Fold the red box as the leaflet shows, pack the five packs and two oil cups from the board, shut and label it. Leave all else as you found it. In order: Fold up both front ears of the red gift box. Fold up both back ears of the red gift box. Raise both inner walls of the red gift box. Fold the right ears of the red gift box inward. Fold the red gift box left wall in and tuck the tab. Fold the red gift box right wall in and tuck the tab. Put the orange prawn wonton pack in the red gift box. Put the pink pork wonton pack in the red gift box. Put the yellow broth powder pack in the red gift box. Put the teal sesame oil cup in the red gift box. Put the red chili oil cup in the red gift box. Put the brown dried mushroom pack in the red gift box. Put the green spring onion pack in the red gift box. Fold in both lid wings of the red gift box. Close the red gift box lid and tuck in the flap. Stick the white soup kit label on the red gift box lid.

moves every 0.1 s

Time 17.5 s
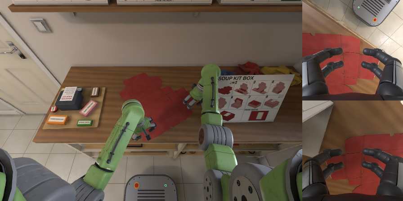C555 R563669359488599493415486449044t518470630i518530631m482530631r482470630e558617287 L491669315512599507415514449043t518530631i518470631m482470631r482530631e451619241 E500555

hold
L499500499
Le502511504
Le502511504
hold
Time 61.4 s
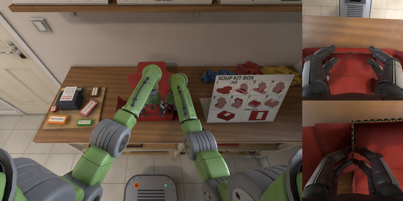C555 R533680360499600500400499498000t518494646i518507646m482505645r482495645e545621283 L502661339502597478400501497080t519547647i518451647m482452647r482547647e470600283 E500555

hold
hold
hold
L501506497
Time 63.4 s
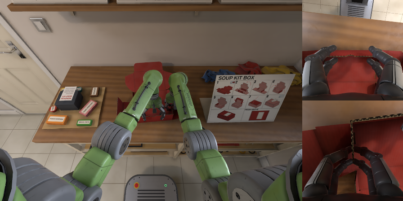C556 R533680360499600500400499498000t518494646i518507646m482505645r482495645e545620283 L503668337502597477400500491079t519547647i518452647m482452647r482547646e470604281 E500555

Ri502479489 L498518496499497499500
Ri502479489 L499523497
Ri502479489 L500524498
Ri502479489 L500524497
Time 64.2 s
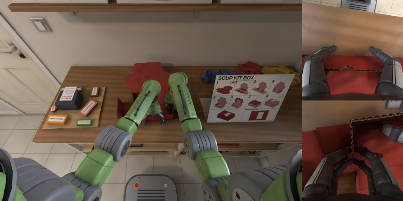C555 R533679360499600501400499498000t518494646i518507646m482505645r482495645e545620284 L503682337503597477401501488079t519547647i518452647m482453646r482549646e470611282 E500555

R500504499500500500500i502479489 L499513498r500499502
Ri502479489 Lr500498502
Ri502479489
R500504499i502479489 Lr500497502
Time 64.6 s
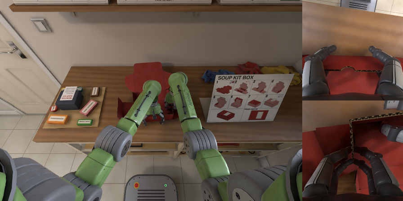C555 R533679361499600501400499498000t518494646i518507646m482505645r482495645e545620285 L503682338503598478401500488079t519547647i518452647m482453646r482550645e470611283 E500555

Ri502479489
Rt500507496i501489495m500490495r500510495 Lm500498502r500496503
R500503499t500501500i500499500m500499500r500501500
R500502499t500499500i500501500m500501500r500499500 Lr500495503
R500501499t500499500i500501500m500501500r500499500 Lm500497502
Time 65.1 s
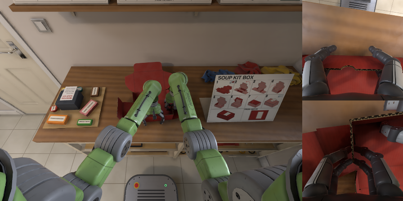C555 R533679361499600501400499498001t518493646i518509646m482507646r482493646e545620285 L503682338503598478401500488079t519547647i518452647m482454646r482549647e470611283 E500555

R500498500t500498499i500502499m500502499r500498499 Lm500497501r500495502
R500495501t500498500i500502500m500502500r500498500 Lr500494502
R500488502t500492500i500508500m500508500r500492500 Lm500496501
R500478502i500506501m500508501r500492501
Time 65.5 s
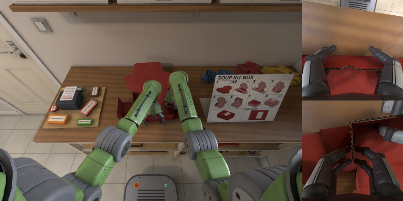C555 R533675361499600501400499498011t518487646i518514646m482512646r482488646e545619285 L503682338502598479401500488079t519547647i518453647m482453647r482549647e470611282 E500555

R499470505t500503501i500497501m500497501r500503501
R499468509t500503501i500496501m500497501r500503501 Lm500496501r500493502
R498473520499499500500t500504500i500495500m500496500r500504500 Lr500493501
R496480536499497500500t500505500i500494500m500495500r500505500 Lm500495501
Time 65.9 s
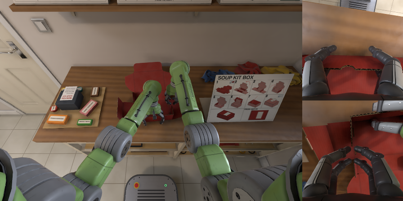C555 R533663366499600501400499497005t518490647i518511647m482510647r482490647e544613289 L503682338502598479401500488079t519547647i518452647m482453647r482549647e470611283 E500555

R494486547500496500500i500494500m500495500r500505500 Lr500493501
R494488552500495499500t500505500i500494500m500495500r500505500
R495490548500496499500t500503499i500495498m500495498r500505498 Lt500501499
R496492539501497500500t500509496i500487494m500487494r500513494 Lr500492501
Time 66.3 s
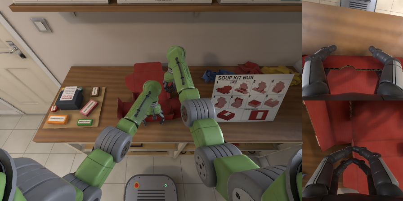C555 R530658384500600499400500491000t518494647i518506647m482506647r482494647e542601307 L503682338503598479401500488079t519548646i518452647m482453647r482549647e470611282 E500555

R498496525t501505498i500493497m500493497r500507497
R499499512501499500500
R500501504 Li500500499
Rt500504498i500494497m500494497r500506497
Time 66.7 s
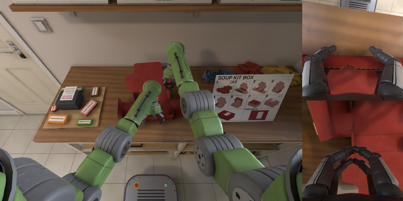C555 R530657389500600500401500490000t519494647i518506647m482506647r482494647e541597313 L503682338503598479401500488079t519548646i518453646m482453647r482549646e470611282 E500555

Lt500500501m500495501
Rt500503498m500495497r500505497 Lr500491501
Ri500495498m500495498r500505498
R500502502 Lt500499500
Li500499501
R500502502r500505498 Lr500491502
hold
Rm500495498
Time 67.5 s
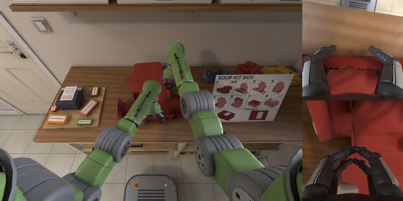C555 R530658389500600501401500490000t519494646i518506647m482506647r482494647e541597313 L503682338503598479401500488080t519548647i518451647m482452647r482548646e470611282 E500555

R500503502 Lt499500500i500501500
R500511500
R499520498500499500500t500503499
R499522495i500496498m500496498r500504498 Li500501500
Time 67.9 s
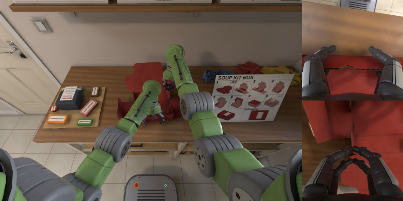C555 R530660388500600500401500490000t519494646i518506647m482506647r482494647e541599312 L503682338503598479401500488080t518548647i518452647m482452647r482548647e470611282 E500555

R500517495 Lt501500500
R501514494t500502498 Li500501500
R501512493t500502498i500496498m500494497r500506497
R502509489t500503499i500495498m500493497r500507497 Li500501500r500490501
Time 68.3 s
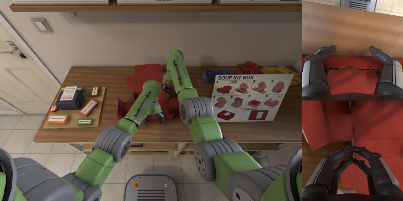C555 R530665386500600501401500489000t519495645i518505645m482505646r482495646e541603310 L503682338503598479401500488079t519548647i518452647m482452647r482548647e470611283 E500555

R502506486
R502506483i500494498 Li500501500
R502506481t500504499
R503508480
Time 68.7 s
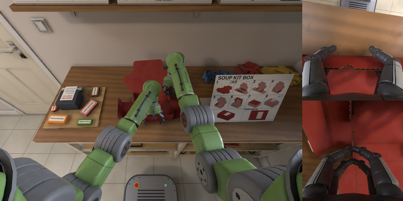C555 R530664380500600503401500489000t519494646i518506646m482504645r482495645e542607303 L503682338503598479401500488079t519548647i518452646m482452647r482548646e470611283 E500555

R503510480499500500500t500505498i500492497m500494498r500507498 Lm500496500
R503512480500500500500i500492497m500494499
R503514481501500500500 Li500501501
R503516482501500500500
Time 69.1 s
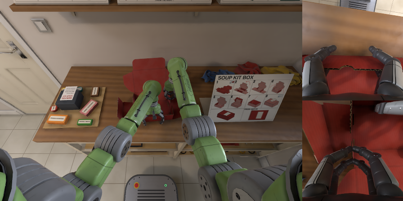C555 R531665372499600506401500489000t519494646i518506647m482504645r482495645e544612294 L503682338502598479401500488079t519548647i518452647m482452646r482547646e470611283 E500555

R502518482502500500500r500507498
R502520483502500500500t500504499i500494498m500497499r500504499 Lm500497501
R502521485502500501500 Li500501500
R500520490501500501500m500498499r500503499
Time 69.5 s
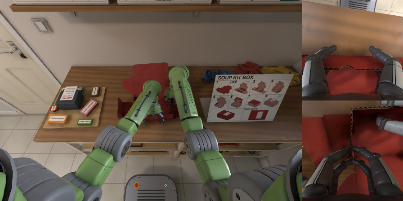C555 R532668366499599513401500489000t519494647i518506647m482504645r482495645e545619284 L503682338502598479401500488079t519548647i518453647m482452646r482547646e470611283 E500555

R499519494t500503498i500494497m500499499 Li500501499
R497519497t500504498i500492497m500496499r500505499 Lr500491502
R496519498t501504498i500492496 Lm500498501
Rr500505499 Li500499500
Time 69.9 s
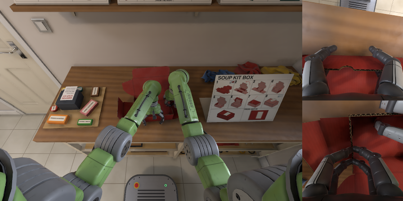C555 R531669364498599515401500489000t517496645i518506647m482505644r482495645e545620281 L503682338502598479401500488078t519548647i518454646m482451646r482547647e470611284 E500555

Rm500495500
Rr500506499 Lr500492501
Li500499500m500499501
Ri500492497m500495499 Lt500503500i500496500m500496501r500496501
L500511499497500499500t500505500i500493500m500493501r500498502
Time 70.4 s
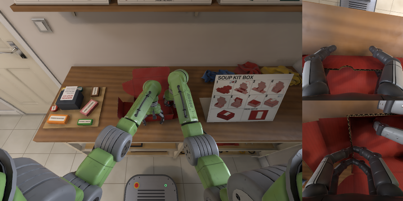C555 R531669364498599515401500489000t517497645i518506647m482504645r482495645e545620281 L503682339502598479401500488082t519549647i518451647m482451647r482547647e471611284 E500555

R502518500 L499507499498500499500t500504500r500499502
L499499500499500499500i500495500m500492501r500500502
L499489500501501499500i500499500m500494500r500502501
L500476500502501500500i500501500m500500499r500504500
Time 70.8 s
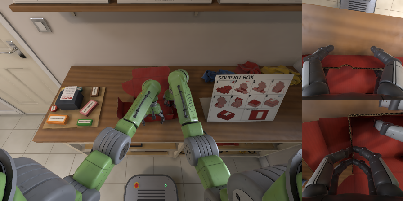C555 R530669363498599515401499489000t517497645i518506647m482505644r482495645e545620280 L503679337503598481401501489090t519552647i518446647m482444648r482547648e469611281 E500555

L500467500502500500500t500495500i500502500m500498499r500501499
L499462500502500500500t500489500i500508500m500505499r500495498
L497462501503500500500t500489500i500512500m500510500r500492499
L489464503503500498500t500493500i500512500m500511500r500490499e492490491
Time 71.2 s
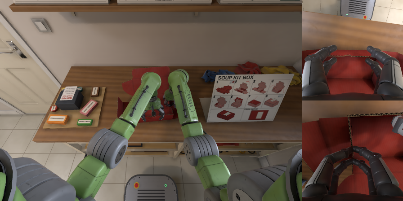C555 R531669364498599515401499489000t517497645i518506647m482505644r482495645e545620280 L502663337503599486401501489070t519541647i518455647m482451647r482542647e468605277 E500555

Re500503501 L479470506504500496500t500496500i500511500m500512500r500495500e487500490
Re500508500 L464478509504499493500t500497500i500505500m500512500r500495500
L452484511505499490500t500496500i500504500m500505500
L444488513505499489500m500505500
